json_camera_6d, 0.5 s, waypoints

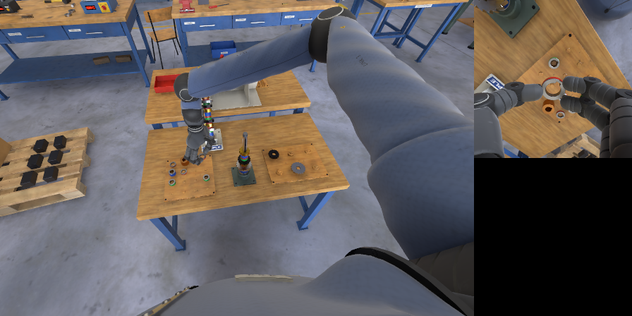R -162 -8 934, -1 60 80, -58 65 -49, 25, tips 0 -25 159, 15 22 160, -15 22 161. Base. Head -11 52. Camera 930, 0 -61 -80
{"arm": {"position": [-0.162, -0.008, 0.934], "rotation": [0.816, 0.469, -0.338, -0.577, 0.650, -0.494], "gripper": 0.025, "thumb": [0.000, -0.025, 0.159], "index": [0.015, 0.022, 0.160], "middle": [-0.015, 0.022, 0.161]}, "base": [0.000, 0.000, 0.000], "head": [-0.185, 0.913]}

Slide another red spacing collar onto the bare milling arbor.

{"arm": {"position": [-0.024, -0.113, 0.840], "rotation": [0.669, 0.592, -0.450, -0.744, 0.529, -0.410], "gripper": 0.010, "thumb": [0.000, -0.021, 0.157], "index": [0.015, 0.019, 0.158], "middle": [-0.015, 0.019, 0.159]}, "base": [0.000, 0.000, -0.001], "head": [-0.185, 0.914]}
